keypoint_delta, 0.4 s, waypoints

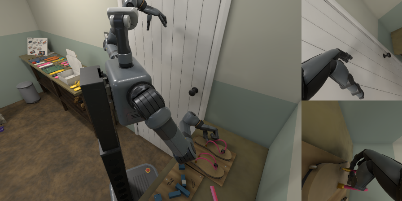R 382 804 640, 24 65 -72, 97 -13 21, 0, tips 17 35 108, 24 53 109, 6 44 66, -13 42 59. L 32 189 1116, 19 95 27, -98 19 2, 96, tips 17 13 122, 29 -106 123, 6 -107 125, -18 -107 121. Base. Camera 848, -2 58 81, 100 3 0

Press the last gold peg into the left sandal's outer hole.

R498505504t500504499i499495497m500500500r500500499 L500500500 B500500500
